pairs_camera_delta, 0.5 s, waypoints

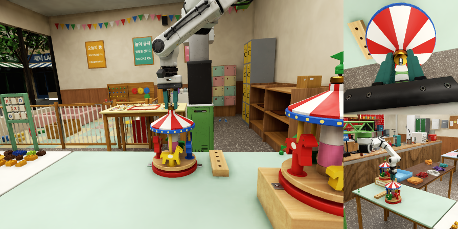R -2 -35 759, 5 98 19, -99 2 17, 27. Base. Camera 382, -5 -98 -20

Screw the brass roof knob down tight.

position x=+0 y=+0 z=+0 rotation rx=+1.0 ry=+18.4 rz=+3.7 grip=-27 | base forward=+0 left=+0 turn_left=+0.0
